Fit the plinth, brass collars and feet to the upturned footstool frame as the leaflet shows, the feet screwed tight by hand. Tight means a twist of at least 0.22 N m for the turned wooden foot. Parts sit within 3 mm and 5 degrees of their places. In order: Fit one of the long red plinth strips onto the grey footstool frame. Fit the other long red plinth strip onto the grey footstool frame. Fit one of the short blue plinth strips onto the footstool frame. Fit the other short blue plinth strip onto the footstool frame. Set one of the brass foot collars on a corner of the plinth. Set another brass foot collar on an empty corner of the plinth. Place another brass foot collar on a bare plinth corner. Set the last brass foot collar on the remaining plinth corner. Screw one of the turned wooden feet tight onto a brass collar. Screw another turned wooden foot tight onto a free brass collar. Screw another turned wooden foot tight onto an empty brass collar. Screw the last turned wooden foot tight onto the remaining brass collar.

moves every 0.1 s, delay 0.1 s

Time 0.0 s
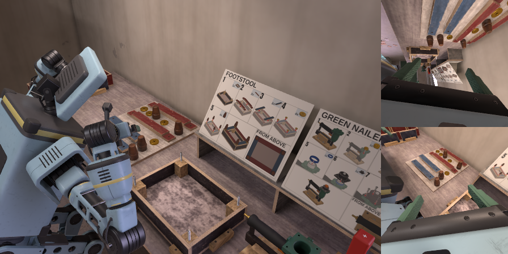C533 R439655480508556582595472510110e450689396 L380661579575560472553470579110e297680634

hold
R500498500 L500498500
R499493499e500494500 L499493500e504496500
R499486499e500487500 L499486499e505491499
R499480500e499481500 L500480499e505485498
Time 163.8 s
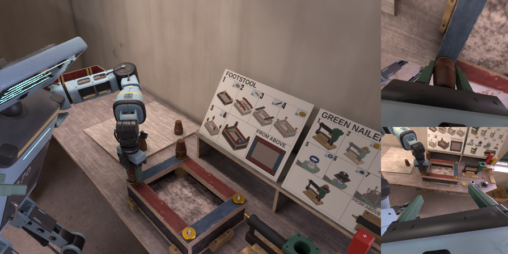C533 R404616375564556553575472440110e350650308 L444701475499600501561501421047e433631549

L500500500500556500500e500501500
L500500500500557500500
L500500501500556500500
L499500501500556500500
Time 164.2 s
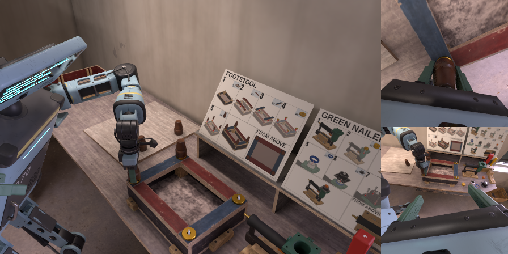C533 R404616375564556553575472440110e350650308 L444701475499600501482500402047e433632549

L499500501500556500500e500502500
L499500501500556500500
L500500501500556500500
L500500502500556500500e500502499
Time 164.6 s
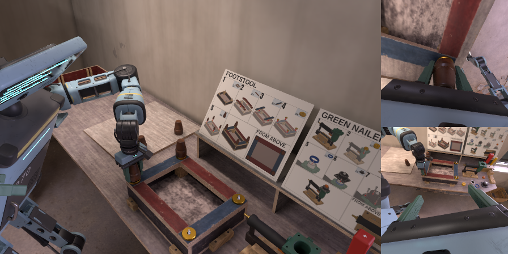C533 R404616375564556553575472440110e350650308 L444701474499600500415500447047e433633549

L500500502500556500500
L500500502500556500500
L500500502500556500500e500501500
L500500502500556500500
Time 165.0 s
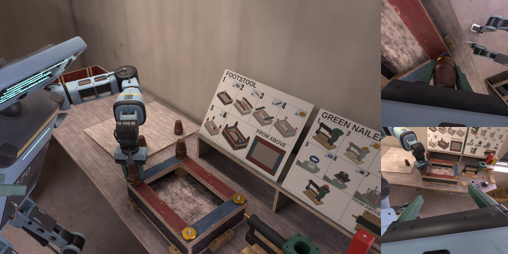C533 R404616375564556553575472440110e350650308 L443701474499600500404499527047e433634549

L501500502500556500500
L501500502500556500500e500501499
L501500502500556500500
L501500502500556500500
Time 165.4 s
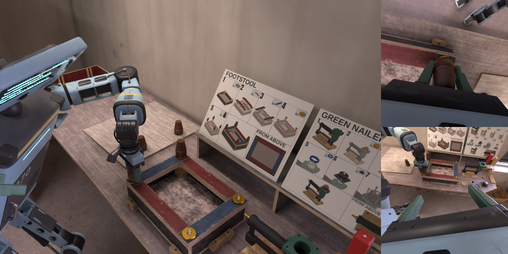C533 R404616375564556553575472440110e350650308 L443701474499600501456499590047e433635549

L501500501500556500500e500499499
L502500501500556500500
L502500501500556500500
L502500501500556500500
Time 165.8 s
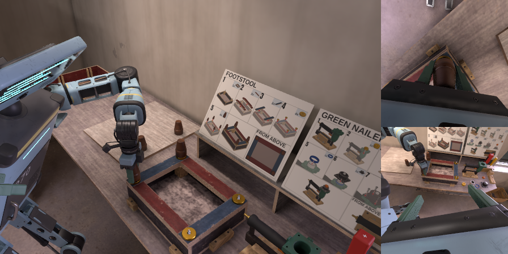C533 R404616375564556553575472440110e350650308 L443701475499600501537500593047e433635549

L501500501500556500500
L501500500500556500500e500499500
L501500500500552500500
L501500500500533500500
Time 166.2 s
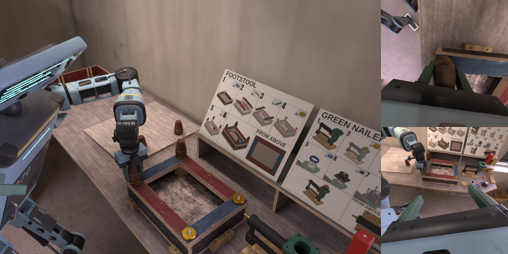C533 R404616375564556553575472440110e350650308 L443702475499600501593500537047e433636550

L501500500500512500500
hold
hold
L500500500500498500510
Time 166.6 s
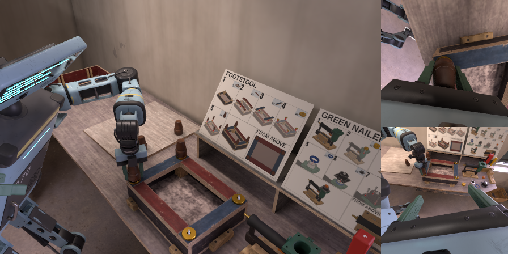C533 R404616375564556553575472440110e350650308 L443702475499600501596501527047e433636550

L500500499500493500509
L500500499500475500500
L500500500500456500500e500499500
L500500500500446500500
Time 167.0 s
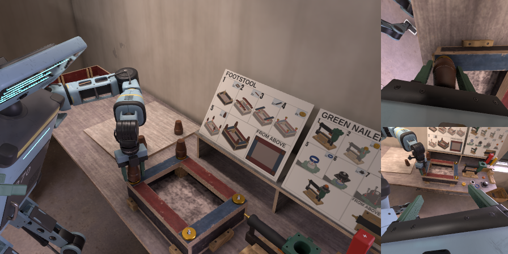C533 R404616375564556553575472440110e350650308 L444702475499600501581500559056e433636549

L499500500500444500500e500497499
L499500500500444500500
L500500500500444500500
L500501500500444500500e500498500
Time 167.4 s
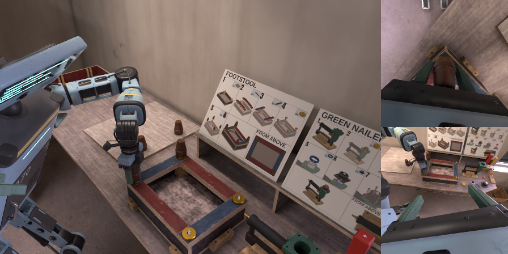C533 R404616375564556553575472440110e350650308 L443702475499600501511499599056e433635549

L500500500500444500500
L500500500500444500500
L500500500500444500500e500498499
L500500500500444500500
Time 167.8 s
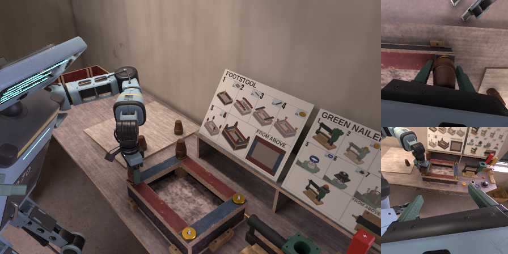C533 R404616375564556553575472440110e350650308 L443702475499600501433498574056e433635549

L500499500500444500500
L500500500500444500500e500498499
L500500500500444500500
L500500500500444499500e500497499
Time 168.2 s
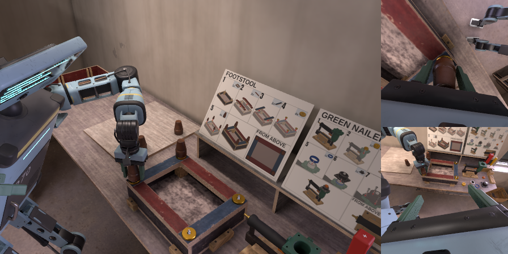C533 R404616375564556553575472440110e350650308 L443702475499600501400499501056e433634549

L500500500500444499500
L500500500500444500500e500496498
L500500500500444500500
L501500500500444500500
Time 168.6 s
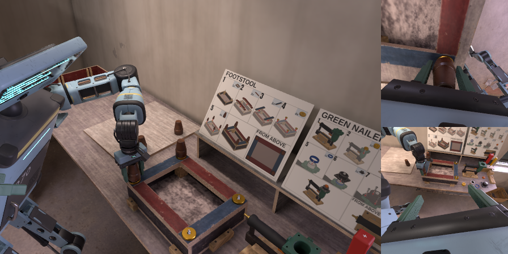C533 R404616375564556553575472440110e350650308 L443701475499600501432500426056e433632549

L500501500500444500500e500499500
L500500500500444500500
L500499500500444500500e500496498
L500500500500444500500
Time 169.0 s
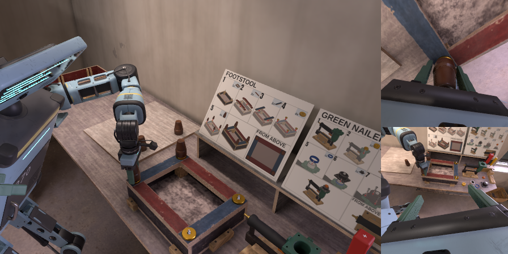C533 R404616375564556553575472440110e350650308 L443702475499600501509501400056e433632549

L500500500500444500500
L499501500500444500500e500496499
L500500500500448500500
L500499500500467500500
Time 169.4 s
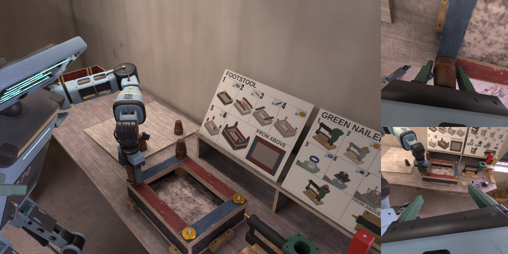C533 R404616375564556553575472440110e350650308 L443702475499600501579501438056e433631549

hold
L500500500500498500500
hold
hold
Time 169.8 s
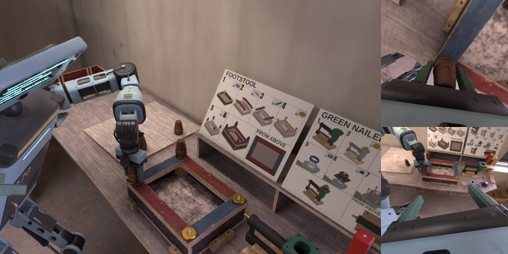C533 R404616375564556553575472440110e350650308 L443702475499600501585501447056e433630549

L500500500500502500481
L500500500500507500500
L500500500500525500500
L500500500500545500500
L500500500501554500500e500500501
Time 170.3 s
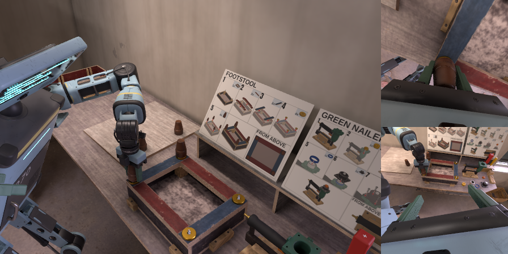C533 R404616375564556553575472440110e350650308 L443702475499600501569501427047e433632549

L500500500500556500500
L500500500500556500500
L500500500500556500500
L500500500500556500500e500501501
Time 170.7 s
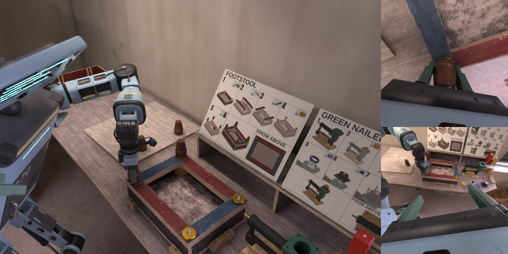C533 R404616375564556553575472440110e350650308 L444702475499600500493500400047e433633549

L500500500500556500500
L500500500500556500500
L500500501500556500500e500500499
L500500501500556500500
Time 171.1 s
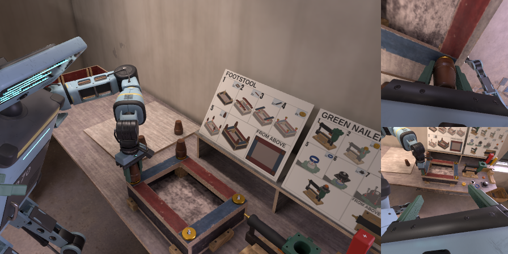C533 R404616375564556553575472440110e350650308 L443702475499600500421499438047e433633549

L500500500500556500500
L500500500500556500500
L500500500500556500500e500499500
L500500500500556500500
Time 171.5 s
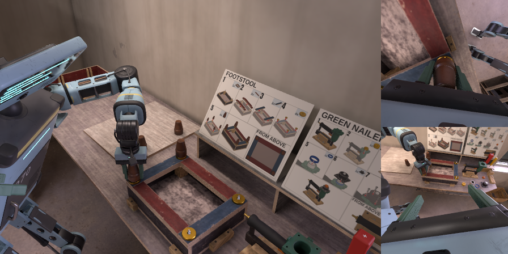C533 R404616375564556553575472440110e350650308 L443702475499600501401499517047e433634549

L500500501500557500500
L500500501500557500500
L500500500500556500500e500501501
L500500500500556500500
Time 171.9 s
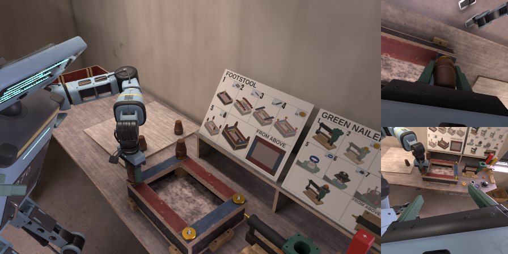C533 R404616375564556553575472440110e350650308 L443702475499600501447499585047e433635549

L500500500500556500500
L500500500500556500500e500499500
L500500500500556500500
L500500500500556500500
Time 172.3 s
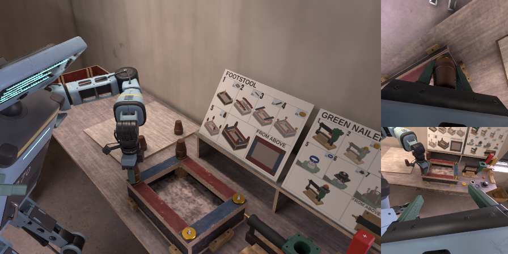C533 R404616375564556553575472440110e350650308 L443702475499600501527499596047e433635549

L500500500500556500500
L500500500500556500500
L500500500500552500500e500499500
L500500500500533500500
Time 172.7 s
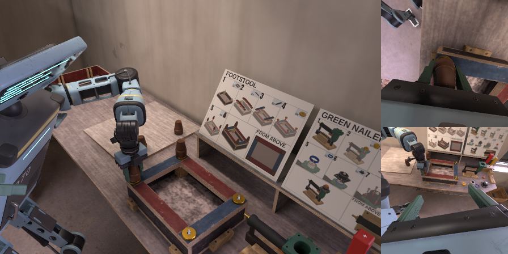C533 R404616375564556553575472440110e350650308 L444702475499600501589500546047e433636549

hold
L500500500500502500500
hold
hold
